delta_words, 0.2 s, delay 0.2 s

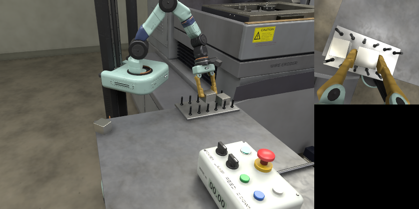R 215 446 904, 18 89 -42, -92 0 -39, 49. Camera 520, 0 49 87, 100 1 0

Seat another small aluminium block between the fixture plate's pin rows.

R left 1 down 28 away 1 tipaway 0 close 10
